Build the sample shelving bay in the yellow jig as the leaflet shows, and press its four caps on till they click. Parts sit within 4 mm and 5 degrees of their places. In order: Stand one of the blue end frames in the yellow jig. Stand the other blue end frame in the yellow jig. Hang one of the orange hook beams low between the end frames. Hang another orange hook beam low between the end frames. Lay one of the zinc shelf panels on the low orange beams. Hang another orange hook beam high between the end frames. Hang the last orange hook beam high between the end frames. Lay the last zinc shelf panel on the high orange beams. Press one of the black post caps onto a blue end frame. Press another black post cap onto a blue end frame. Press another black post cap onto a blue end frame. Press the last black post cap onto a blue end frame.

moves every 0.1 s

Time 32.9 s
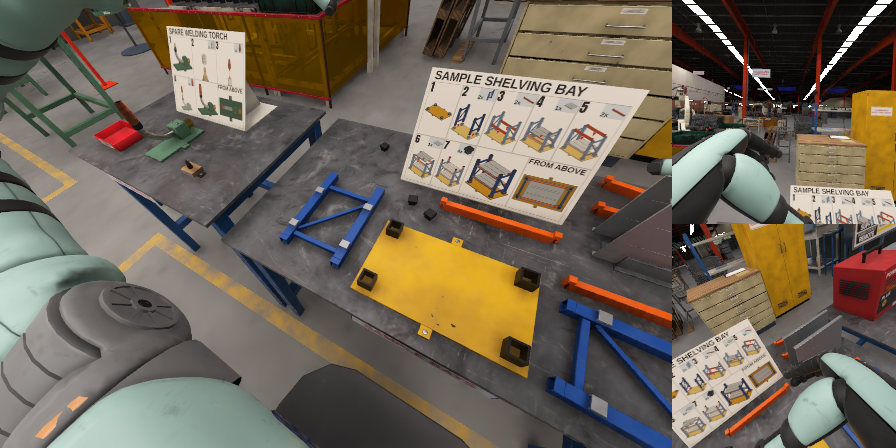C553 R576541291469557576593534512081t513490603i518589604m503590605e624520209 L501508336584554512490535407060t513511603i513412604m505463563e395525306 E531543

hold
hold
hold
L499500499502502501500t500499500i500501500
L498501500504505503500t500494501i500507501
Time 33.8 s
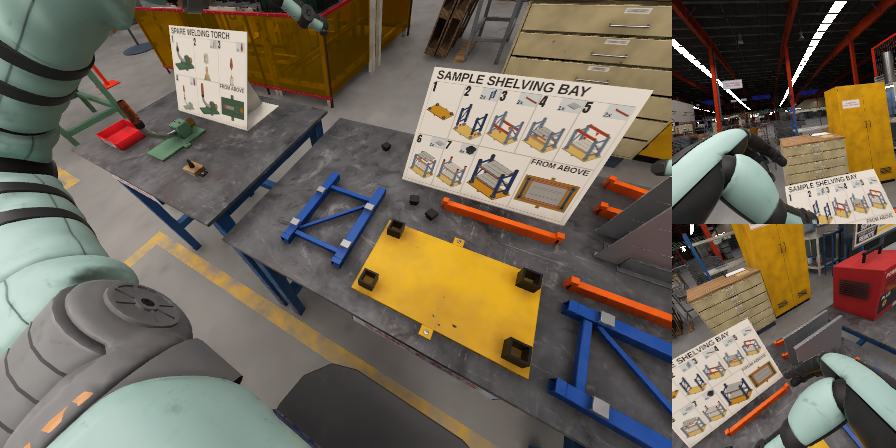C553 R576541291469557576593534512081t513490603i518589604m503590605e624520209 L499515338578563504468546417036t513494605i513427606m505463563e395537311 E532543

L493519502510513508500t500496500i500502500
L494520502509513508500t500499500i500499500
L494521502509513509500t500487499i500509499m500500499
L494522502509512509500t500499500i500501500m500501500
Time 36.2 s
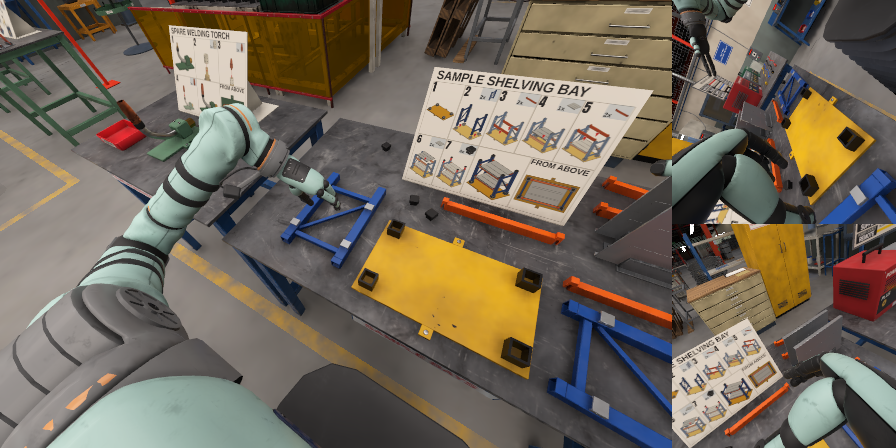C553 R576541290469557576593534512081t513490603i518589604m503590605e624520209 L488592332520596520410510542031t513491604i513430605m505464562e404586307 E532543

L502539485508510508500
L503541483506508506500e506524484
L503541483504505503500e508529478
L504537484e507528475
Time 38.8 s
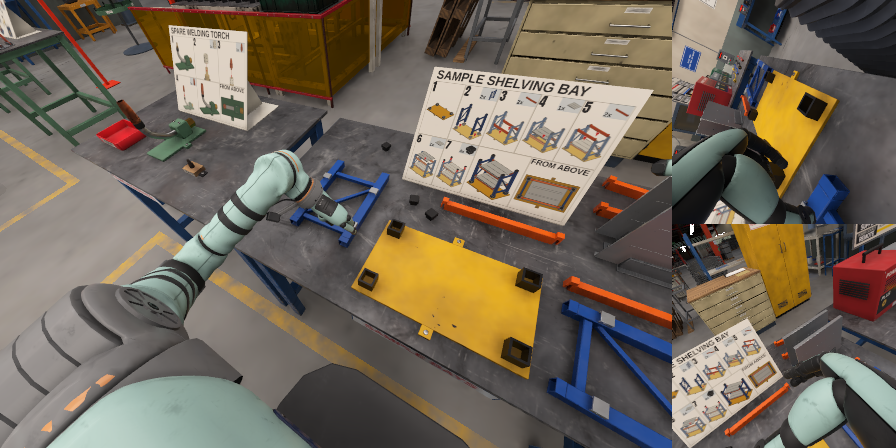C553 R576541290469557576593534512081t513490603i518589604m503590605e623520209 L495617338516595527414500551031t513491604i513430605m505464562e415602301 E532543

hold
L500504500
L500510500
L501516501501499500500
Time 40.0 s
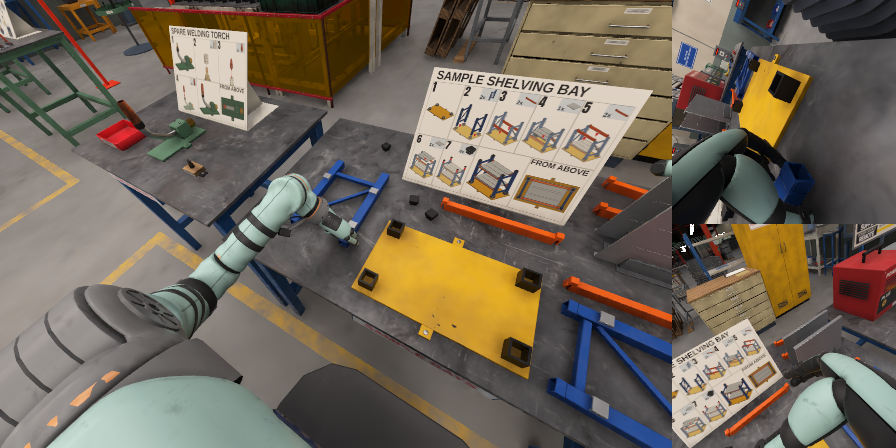C553 R576541290469557576593534512081t513490603i518589604m503590605e623520209 L496633341516595528414500550031t513491604i513430605m505464562e420609294 E532543

Lt500497500i500503500
Lt500494500i500505500
hold
L500498499t500496500i500505500
Lt500496500i500505500
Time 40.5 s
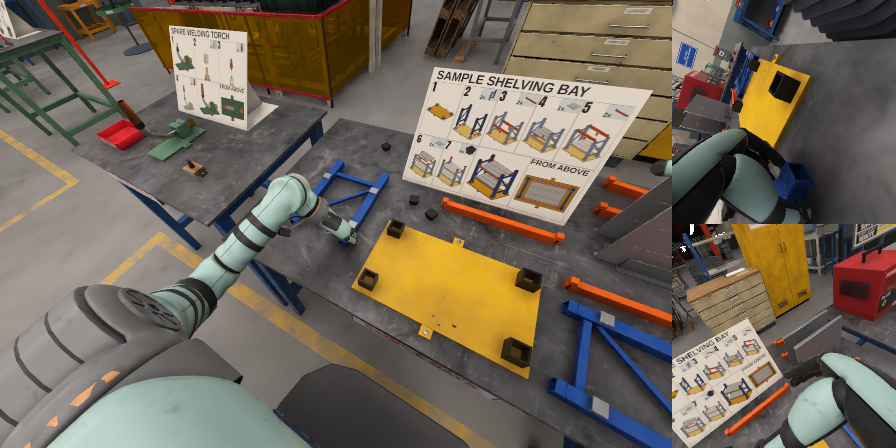C553 R576541290469557576593534512081t513490603i518589604m503590605e623521209 L496633341516595528414500550023t513485604i513436605m505464562e420609294 E532543

Li500505500
Lt500496500i500505500
Lt500496500i500505500
Lt500496500i500505500
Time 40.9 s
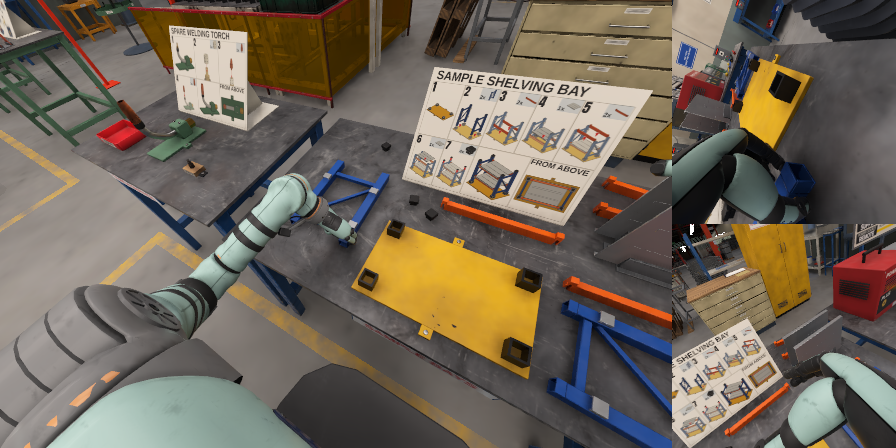C553 R576541290469557576593534512081t513490603i518589604m503590605e623520209 L496633341516595528414500550017t513482604i513441605m505464562e420609294 E532543

Lt500496500i500505500
Lt500496500i499500500
Lt500496500
Lt500491498i501512497m500500499
Lt502481494i504523492m500500497
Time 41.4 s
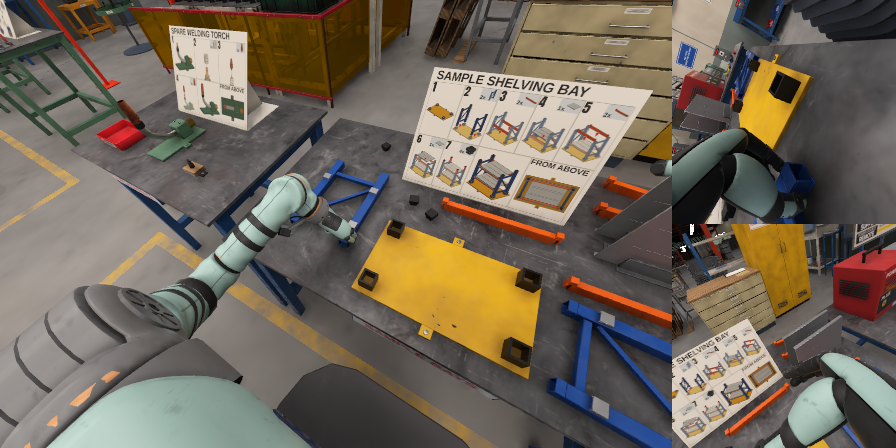C553 R576541290469557576593534512081t513490603i518589604m503590605e623520209 L496633341516595528414500550010t513477604i513445606m505464561e420609294 E532543

Lt503473488i506530486
Lm500500497
Lt503473488i505529486m500500497
hold
Lm500500497
hold
L500494500
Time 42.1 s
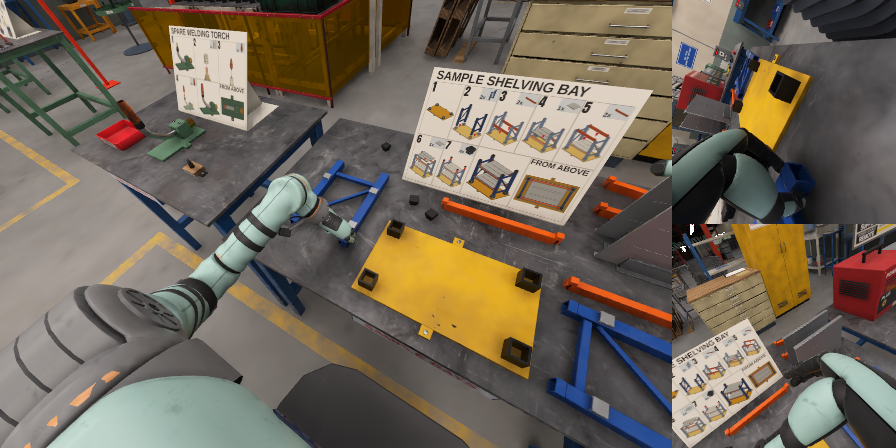C553 R576541290469557576593534512081t513490603i518589604m503590605e623520209 L496633341516595528414500550010t513476604i513445605m505463556e420609294 E532543

L500489500t503473489m500500498
L500482500
L500475501501500500500
L502466503502500499500t502472489m500499499e499489517
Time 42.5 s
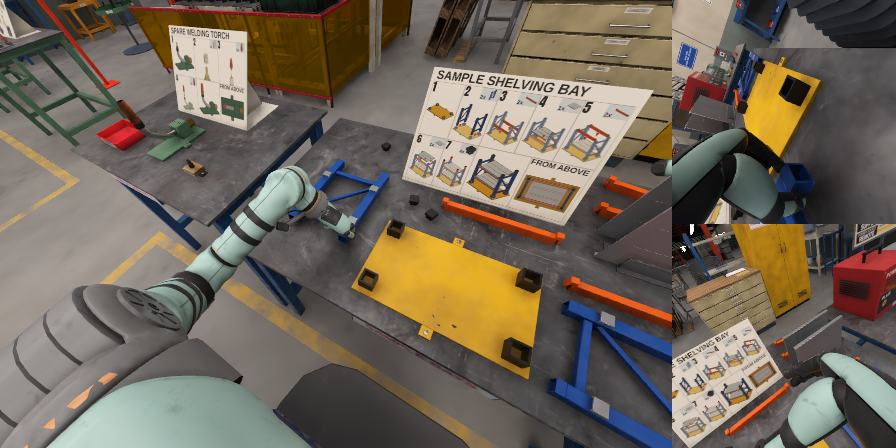C553 R576541290469557576593534512081t513490603i518589604m503590605e623520209 L496627341516595528414499551010t513477604i513446605m505463554e419606297 E532543

L504460506e501486521
L506458509501500499500
L507457511502500499500
L508458513502499499500
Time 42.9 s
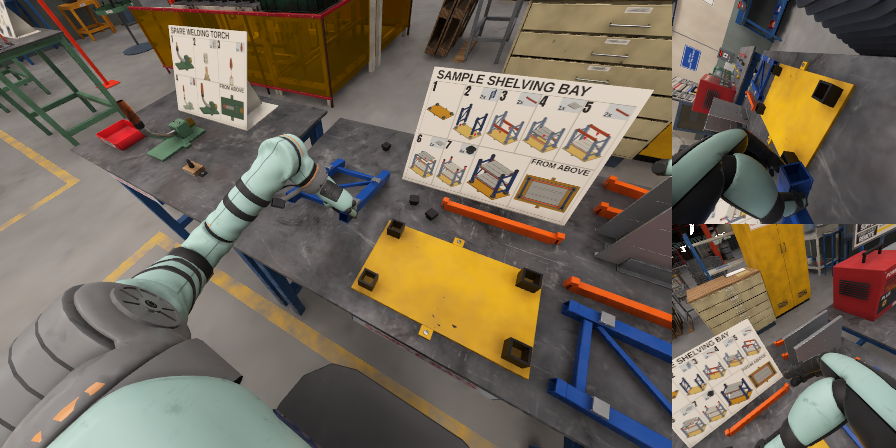C553 R576541290469557576593534512081t513490603i518589604m503590605e623520209 L499610345517594530414499551010t513477604i513446605m505462553e419598308 E532543

L509459515502499499500
L509460516502500498500e513480524
L510460516
L510459515502500499500
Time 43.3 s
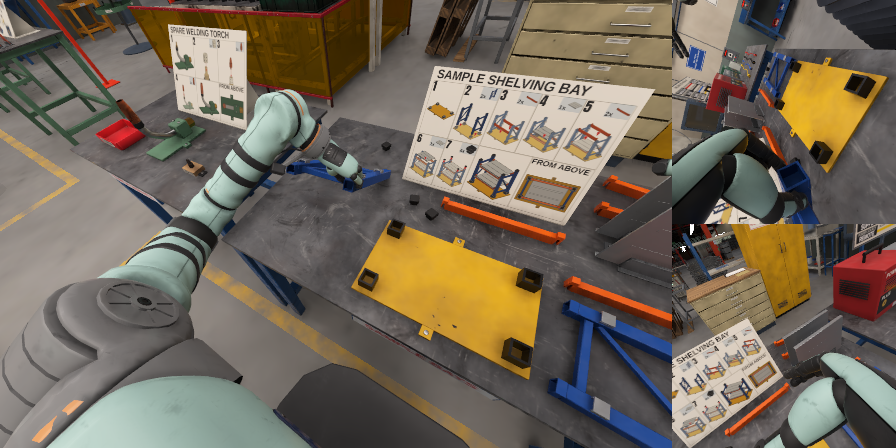C553 R576541290469557576593534512081t513490603i518589604m503590605e623520208 L503593353518593532414500550011t513477604i513446605m505462553e424588319 E532543

L510459514503500499500
L511461516503500498500
L512463520504500498500e522481517
L515470525
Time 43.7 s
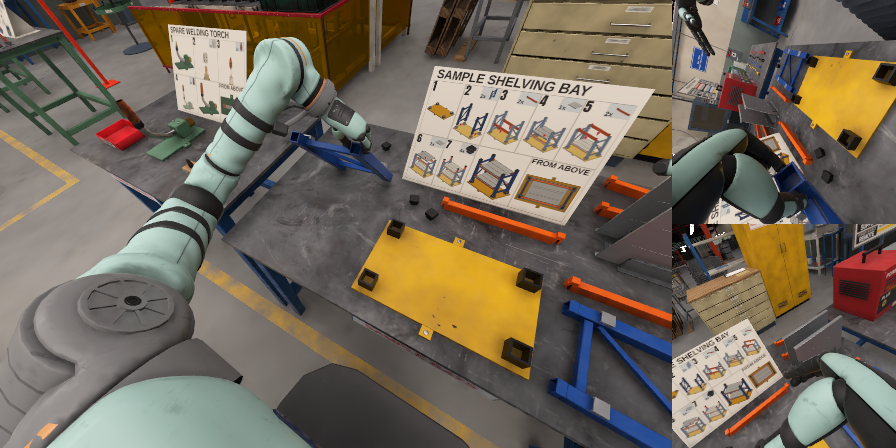C553 R576541290469557576593534512081t513490603i518589604m503590605e623520208 L508577361520591535414500551011t513478605i513447605m505462553e431577327 E532543

L518477529503499499500
L519483531503499498500
L519489531503500498500
L516494528503500499500
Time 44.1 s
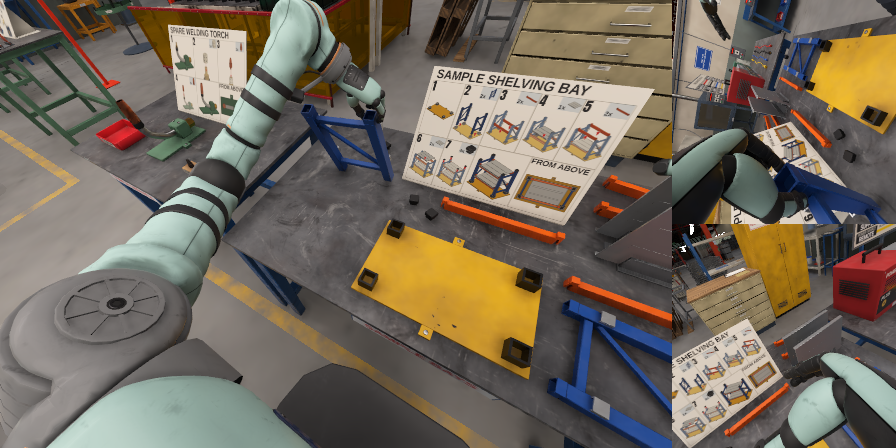C553 R576541290469557576593534512081t513490603i518589604m503590605e623520209 L516570375522590537414501551011t514477604i513446605m505462553e444570333 E532543

L512499523
L508500517
L504500510
L501500504502499500500
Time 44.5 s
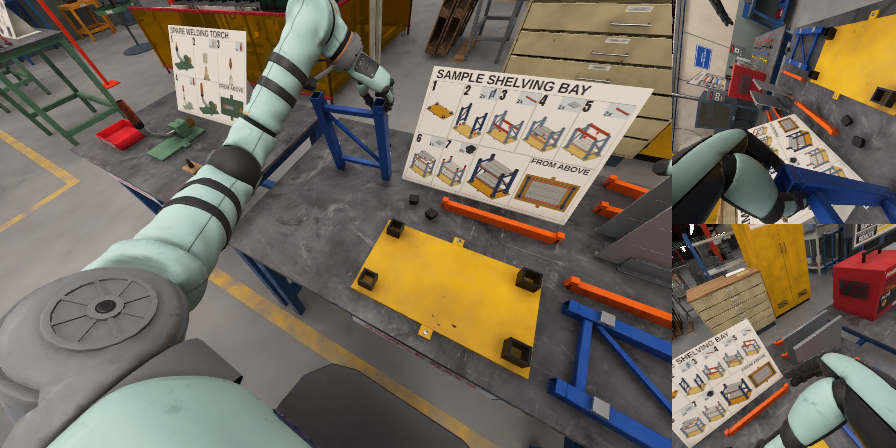C553 R576541290469557576593534512081t513490603i518589604m503590605e623520209 L521570383522590538414500551010t513477604i513446605m505462553e451566334 E532543

hold
hold
hold
L500501502
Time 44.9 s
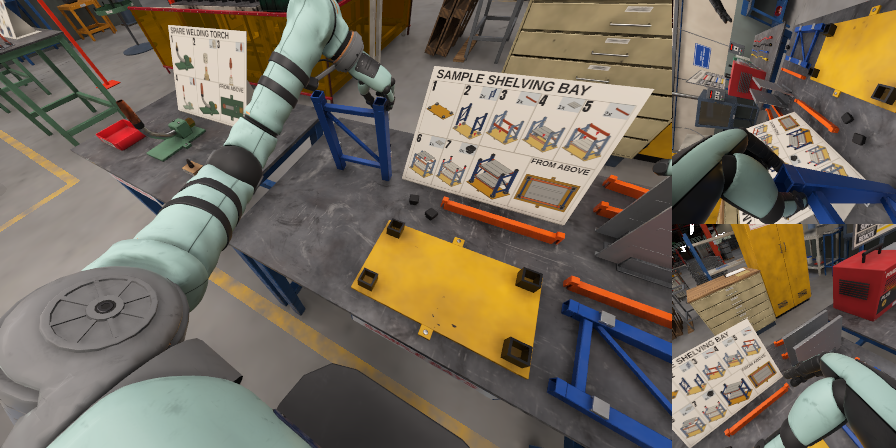C553 R576541290469557576593534512081t513490603i518589604m503590605e623520209 L521570384522589539413500550010t513477604i513446605m505462553e451566334 E532543

L502501505
L504500508t501471487i505528487
L505500510
L506501511
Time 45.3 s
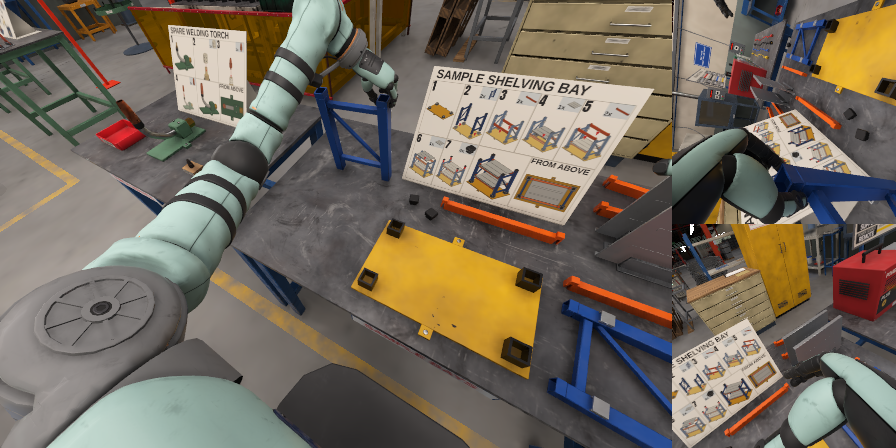C553 R576541290469557576593534512081t513490603i518589604m503590605e623520209 L524570387522589539413500550010t513476604i514445605m505462553e455564335 E532543

L506500512
L507500511
L507500511
L506500510
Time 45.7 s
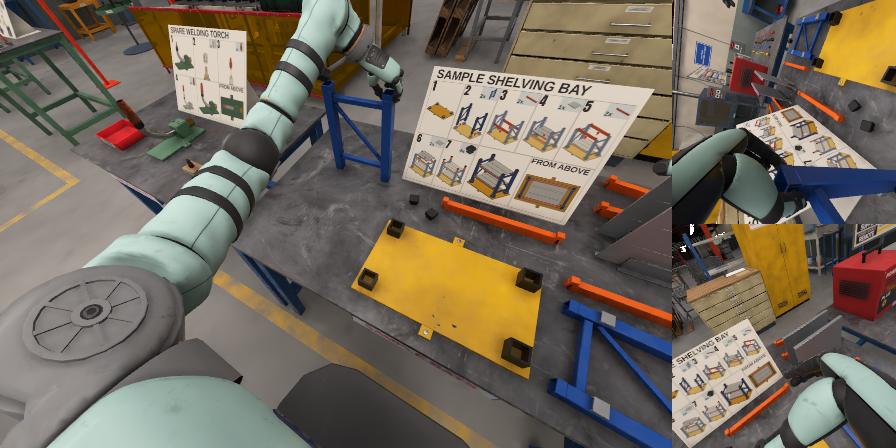C553 R576541290469557576593534512081t513490603i518589604m503590605e623520209 L527570393522589539413500550010t512476604i514445605m505462553e462559335 E532543

L506500509
L505500506
L503500502t503472488
hold
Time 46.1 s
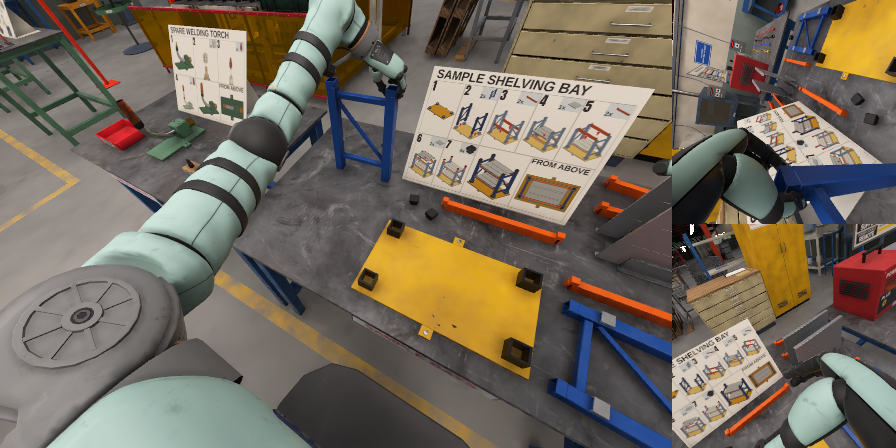C553 R576541290469557576593534512081t513490603i518589604m503590605e623520208 L529570396522589539413500550010t512477604i514446605m505462553e466556335 E532543

L500500499
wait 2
L500501499t502478492i503522491
Lt501492498i501508498
Lt500501500i499500500
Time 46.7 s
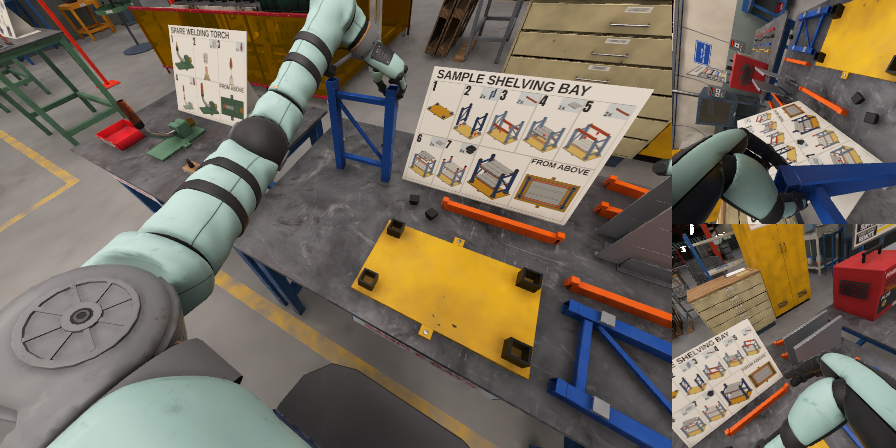C553 R576541290469557576593534512081t513490603i518589604m503590605e623520209 L530570397522589539413500550011t513478604i515446606m505462553e466555335 E532543

Li499499500
Lt500501500i500498500
Lt500501500i500497500
L499498498t500505500i500494500m500500501
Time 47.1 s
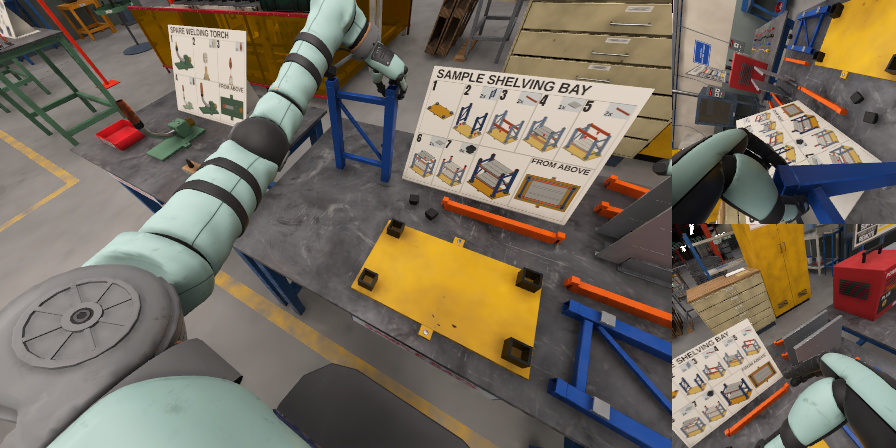C553 R576541290469557576593534512081t513490603i518589604m503590605e623520208 L530571396522589539413499550015t513480604i514443606m505462553e466556335 E532543

Lt500511500i499489500m500501505
Li499490500m500500505
Lt500506500m500500505
Lm500500505
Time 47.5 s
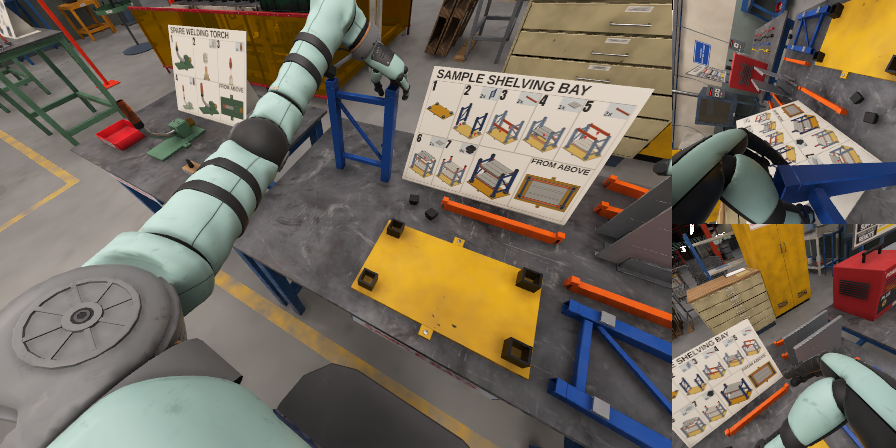C553 R576541290469557576593534512081t513490603i518589604m503590605e623520208 L530571396522589539413499550030t512490604i513432606m505463558e466556335 E532543

hold
L499497498
L499490496m500500501
L498483495
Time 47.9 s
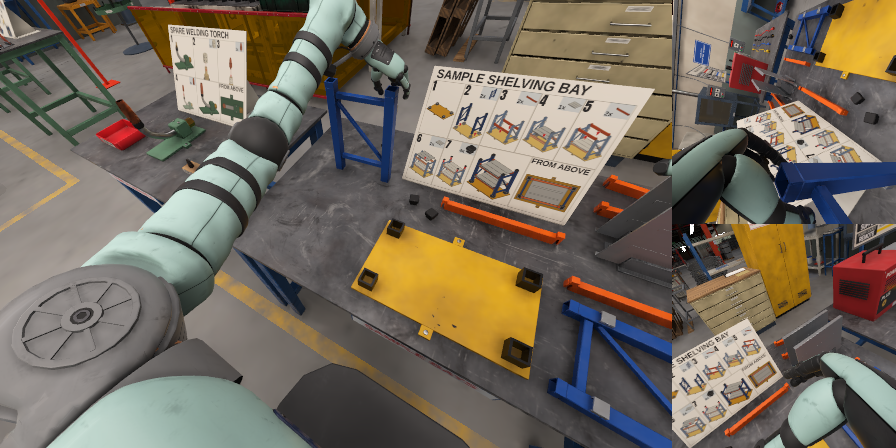C553 R576541290469557576593534512081t513490603i518589604m503590605e623520208 L530569396522589539413499550031t512491604i513432606m505463562e466555335 E532543

L496475493
L496469492
L496474494
L497483495
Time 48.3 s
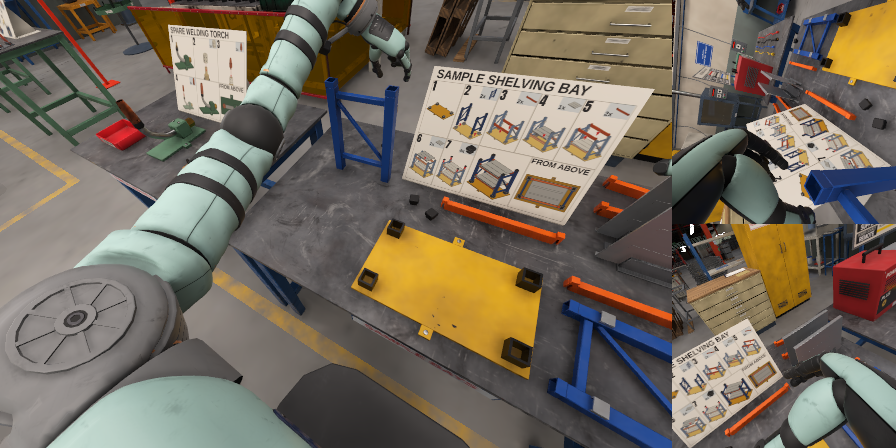C553 R576541290469557576593534512081t513490603i518589604m503590605e623520208 L528558394522589540413499550031t512491604i513432606m505463562e465550336 E532543

L499491497
hold
L499498498
L499498498
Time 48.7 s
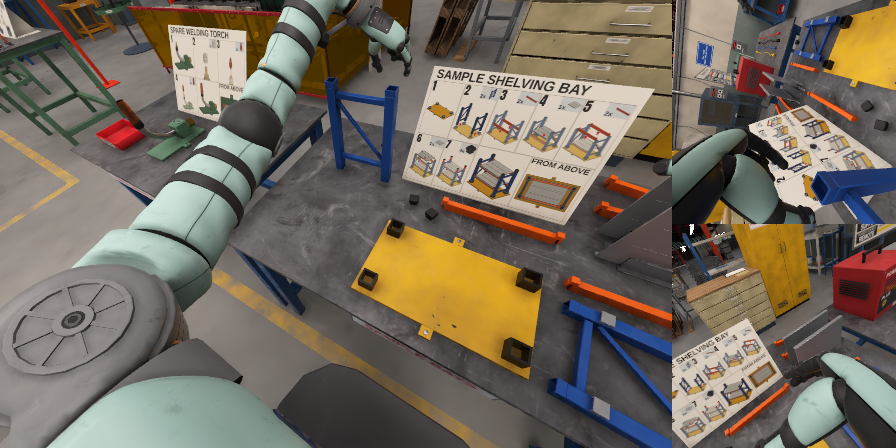C553 R576541290469557576593534512081t513490603i518589604m503590605e623520208 L528556393522589539413499550031t512491604i513432606m505463562e465549336 E532543

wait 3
L499498497
hold
hold
L499499499
hold
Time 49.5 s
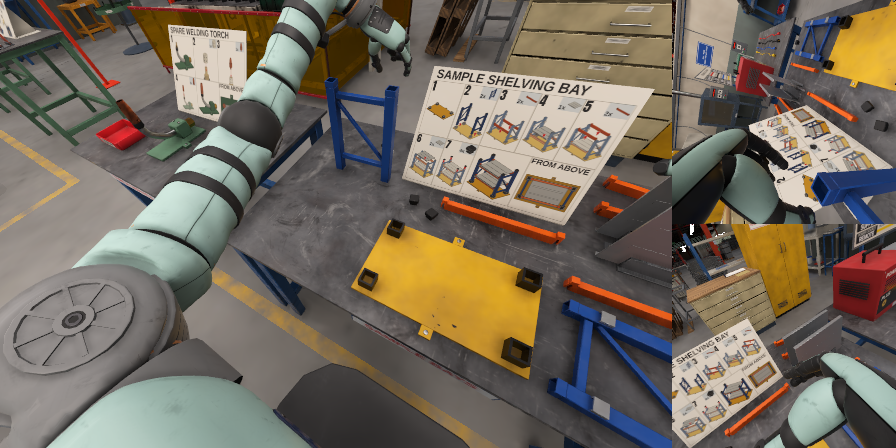C553 R576541290469557576593534512081t513490603i518589604m503590605e623520208 L528556393522589539413499550031t512491604i513432606m505463562e465549336 E532543

Lt504498501i500497500m500500501
Lt524486499i501482497m499501513
Lt542466489i504467490m498476538
Lt541449474i506460483m498432537
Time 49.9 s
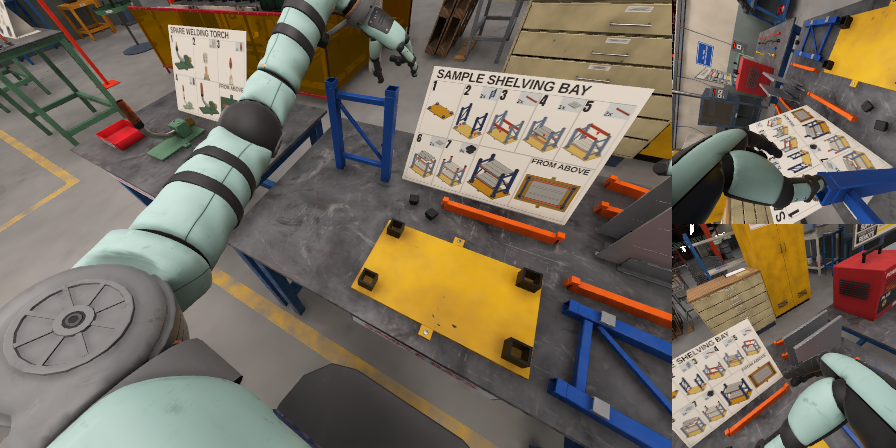C553 R576541290469557576593534512081t513490603i518589604m503590605e623520208 L528556393522589539413499550027t546470601i515407600m504454591e465549336 E532543

Lt518441463i507469482m499415511
Lt493451466i506481486m500436488
Lt486472481i504491492
Lt493491494i502499498
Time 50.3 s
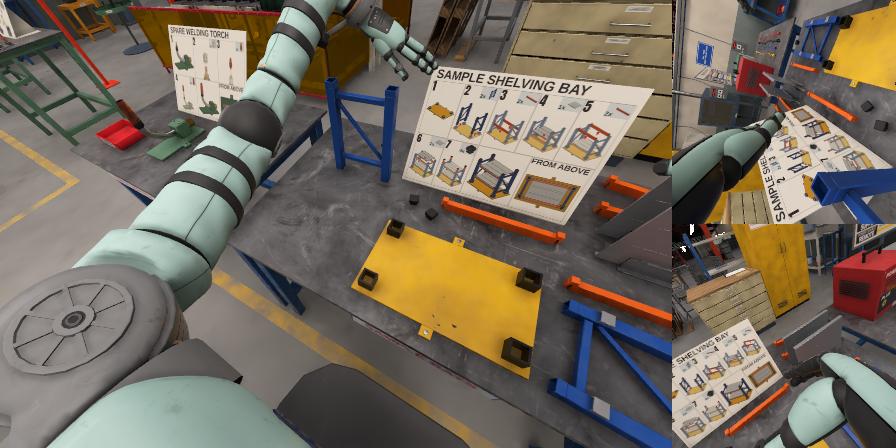C553 R576541290469557576593534512081t513490603i518589604m503590605e623520208 L528556393522589539413499550024t552415563i522381583m503377591e465549336 E532543

Lt497499500i499514509m500506504
Lt501502502i498534511m501526511
Lt501502502i498542504m501543506
Lt504503502i498534496m501542497
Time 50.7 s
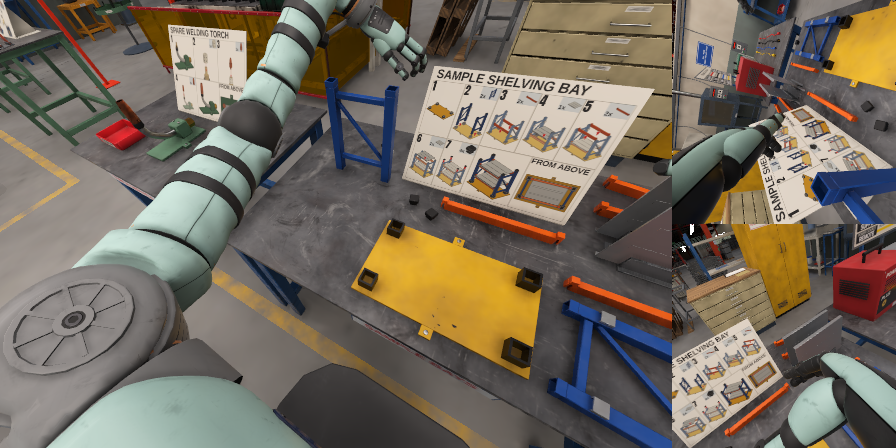C553 R576541290469557576593534512081t513490603i518589604m503590605e623520208 L528556393522589539413499550000t552417565i520421593m504412600e465549336 E532543

Li499517495m500524494
Lt502502501i500507496m500510496
Lt501502501m500504498
Lt500501501
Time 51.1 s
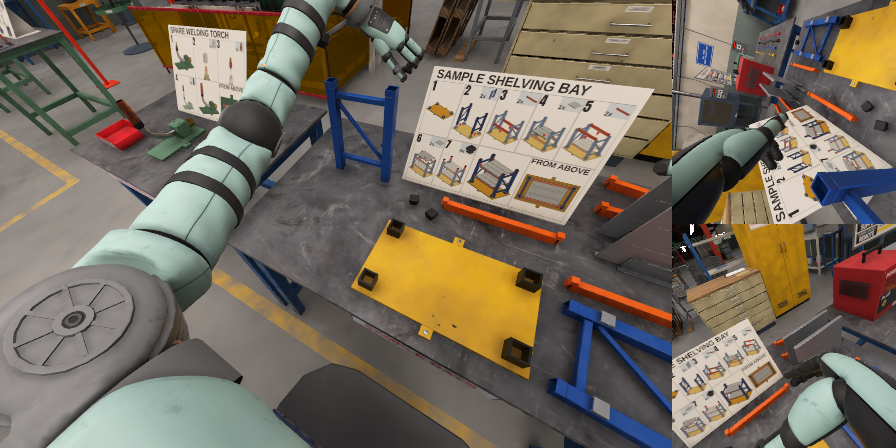C553 R576541290469557576593534512081t513490603i518589604m503590605e623520208 L528556393522589539413499550000t554419566i520432588m504429594e465549336 E532543

L500498498499499499500m500501499
L500498498498496498500
L500499498496492498500
L500499498493487497500
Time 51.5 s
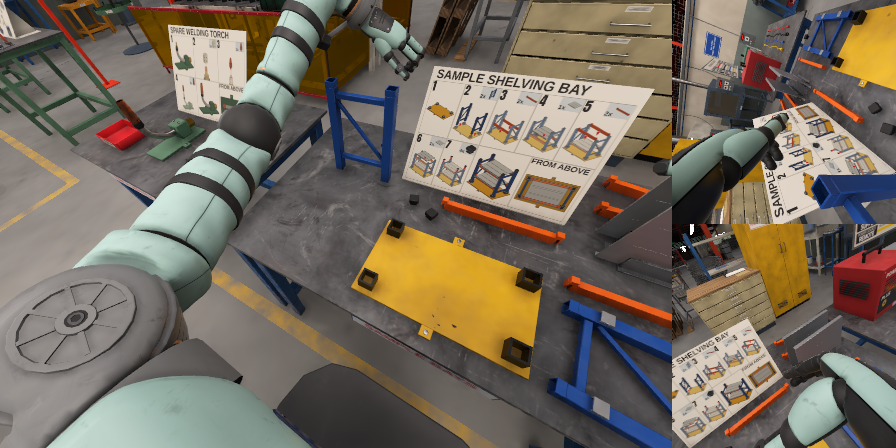C553 R576541290469557576593534512081t513490603i518589604m503590605e623520208 L528557393521591537409504542000t554420567i520432588m504430593e464551336 E532543

L500498497492485496500
L499499497492485496500
L499499498492484496500
L499499499492484495500
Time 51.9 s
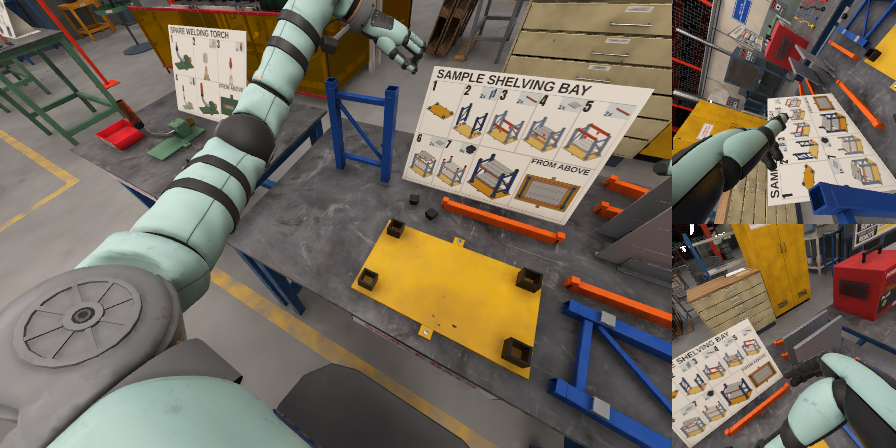C553 R576541290469557576593534512081t513490603i518589604m503590605e623520208 L528557392518594530402513517000t554420567i520432588m504430593e461554336 E532543

L498500499492485495500
L497500499492485496500
L497499500492484496500e498507499
L496500501492484496500
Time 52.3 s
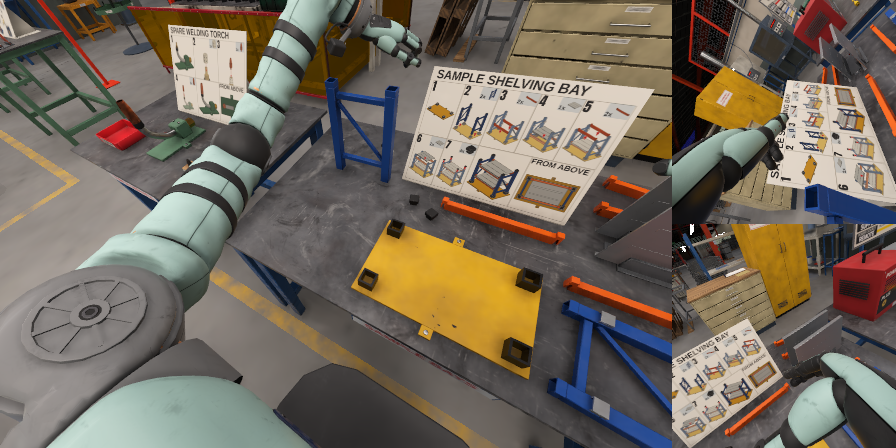C553 R576541290469557576593534512081t513490603i518589604m503590605e623520208 L528557393518596522403520491000t554420567i520432588m504430593e458558336 E532543

L495500501492485496500
L494500502492485496500
L494500502492484496500
L493500503492484495500
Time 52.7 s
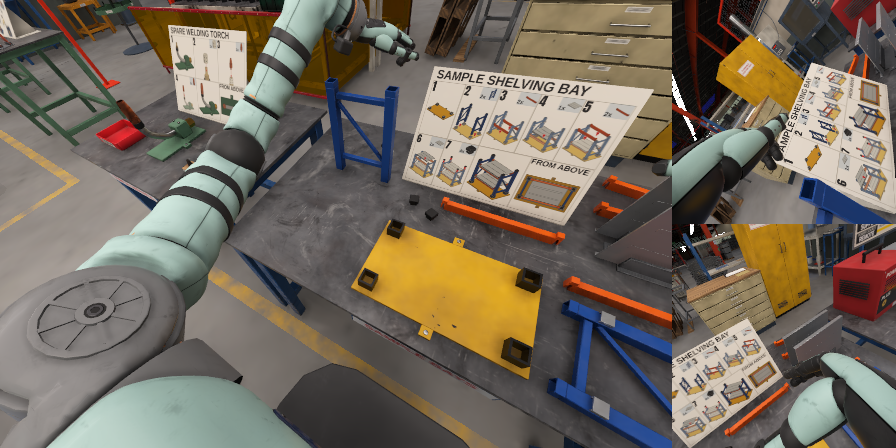C553 R576541290469557576593534512081t513490603i518589604m503590605e623520208 L525558394519597514409523465000t554420567i520432588m504430593e454560336 E532543

L492500504492484496500
L492500503492485496500
L492501503492485496500
L491501505492484496500
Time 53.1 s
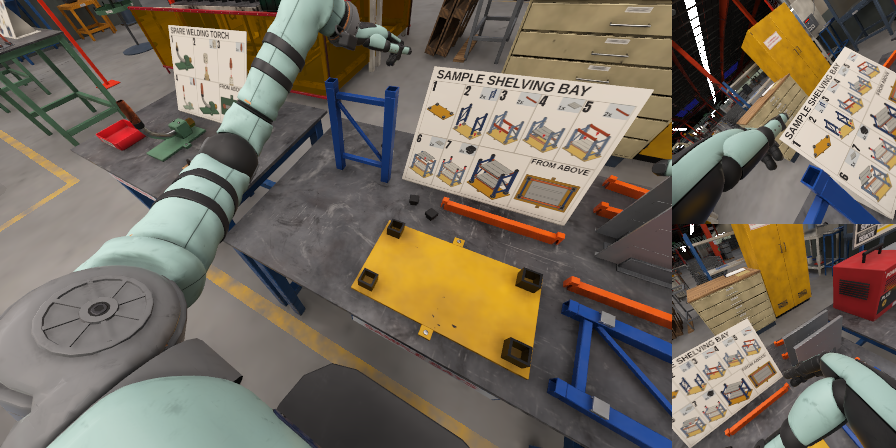C553 R576541290469557576593534512081t513490603i518589604m503590605e623520209 L522559396523597507422523441000t554420567i520432588m504430593e451561336 E532543

L490501505492484496500
L489502505492485496500
L489502506492485496500
L489503506492484496500
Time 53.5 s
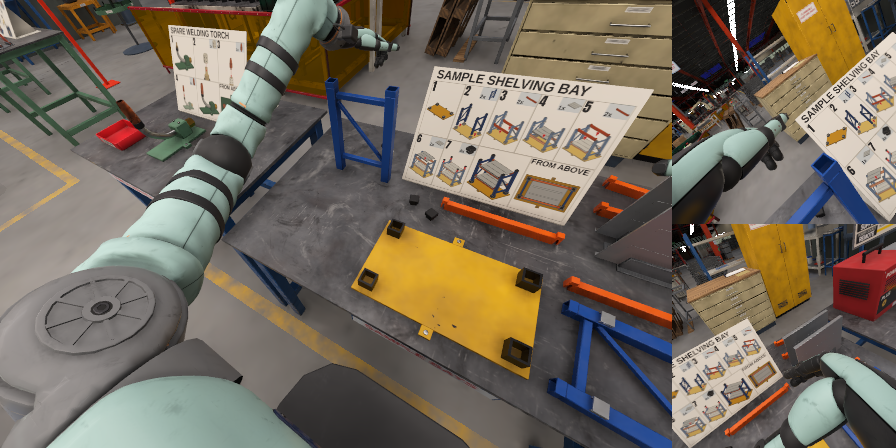C553 R576541290469557576593534512081t513490603i518589604m503590605e623520208 L518561399528596500440518422000t554420567i520432588m504430593e448561335 E532543

L489504506492484496500
L489504506492484496500
L489504506492485496500
L490506505493486496500
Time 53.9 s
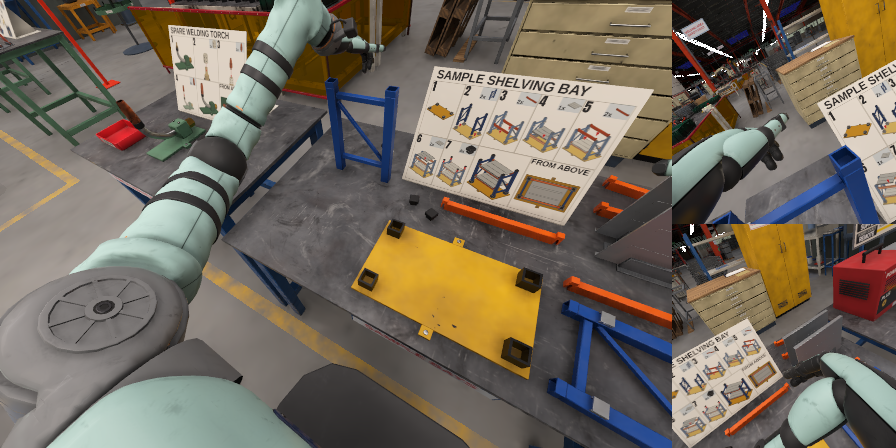C553 R576541290469557576593534512081t513490603i518589604m503590605e623520209 L514563402534594496459511410000t554420567i520432588m504430593e446562335 E532543

L493506503494488497500
L496505501496492498500
L498502500498496499500
L499500499
